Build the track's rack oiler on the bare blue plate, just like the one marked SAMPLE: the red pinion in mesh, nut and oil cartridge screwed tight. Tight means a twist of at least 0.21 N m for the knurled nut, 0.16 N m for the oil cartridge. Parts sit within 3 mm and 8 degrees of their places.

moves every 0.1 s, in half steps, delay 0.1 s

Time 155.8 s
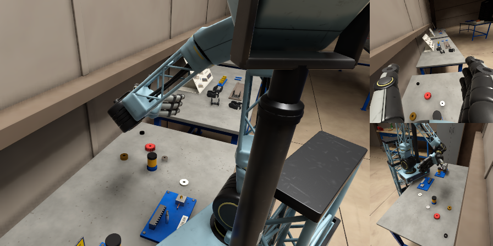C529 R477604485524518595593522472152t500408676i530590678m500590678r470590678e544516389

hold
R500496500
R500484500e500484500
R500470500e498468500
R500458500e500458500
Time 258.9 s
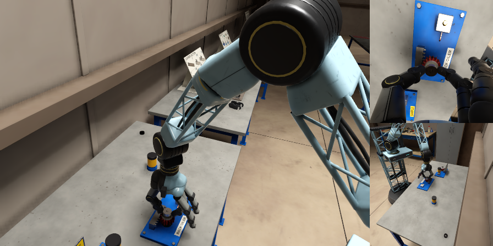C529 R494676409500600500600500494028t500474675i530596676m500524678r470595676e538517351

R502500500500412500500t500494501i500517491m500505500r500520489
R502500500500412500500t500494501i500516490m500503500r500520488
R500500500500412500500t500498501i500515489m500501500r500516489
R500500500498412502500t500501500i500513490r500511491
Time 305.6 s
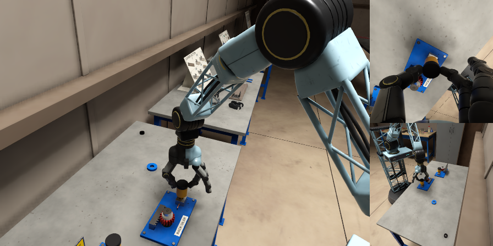C529 R506667433500600500600500508040t500467676i530596676m500530678r470594676e546515363

R500498498t500499500
Rt500498500i500501499m500501500r500502499
R500488500t500494500i500507497m500505500r500507497
R500472500t500492500i500516491m500510500r500515492
R504452496504500504500t500490500i500519489m500511500r500522488
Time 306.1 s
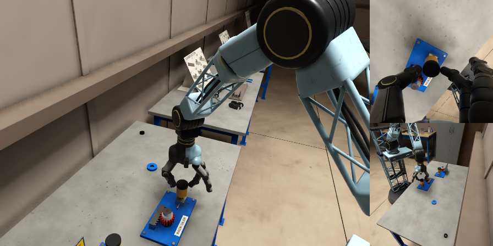C529 R506664433500600500600500507050t500462676i530603673m500535678r470601673e547514361

R508436492510500510500t500489500i500519487m500511500r500519488
R517426487515500517500t500488500m500511500r500514490e563444443
R521424481521500519500i500507494r500505496e567442425
R523424475523500521500i500505496m500505500r500505496e583442426
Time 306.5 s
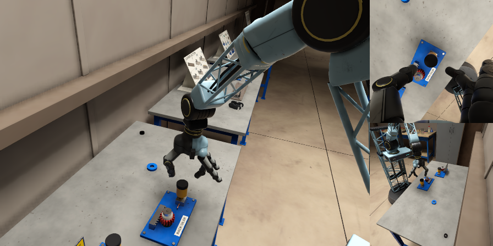C529 R508649431489599511599511508075t500450676i530621660m500548678r470620661e560502350

R525426473521500523500r500504496
R527430475521500521500i500503497r500503497
R525446477519502519500r500503497
R521464477515500515500r500505496
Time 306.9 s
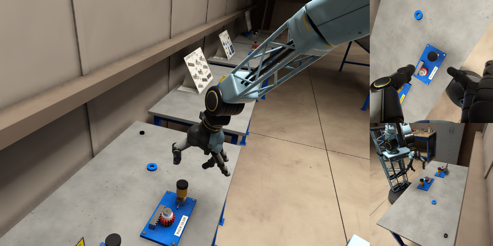C529 R514634425473593526596525511079t500448676i530624658m500550678r470621660e582492338

R513484487508500508500
Rr500503497
R498502500
hold
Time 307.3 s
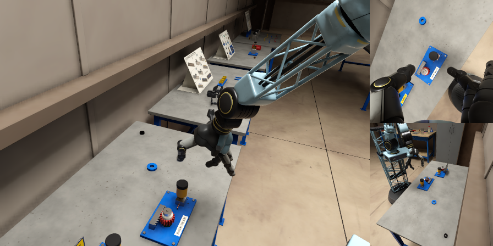C529 R515632424470591530595528512079t500448676i530624657m500550678r470625657e587490336

hold
hold
hold
hold
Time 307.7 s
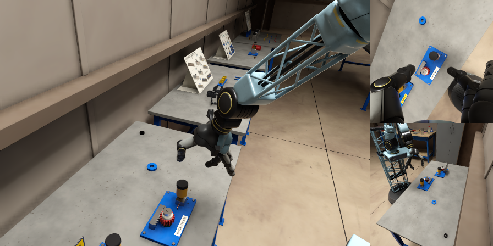C529 R515632424470591530595528511079t500448676i530624657m500550678r470625657e587490336

hold
hold
hold
hold
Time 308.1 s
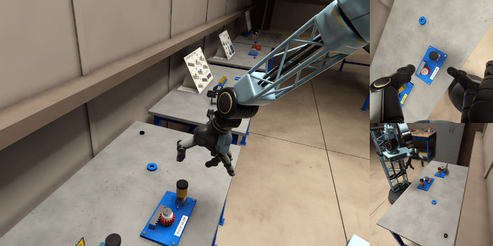C529 R515632424470591529595528511079t500448676i530624657m500550678r470625657e587490336

hold
hold
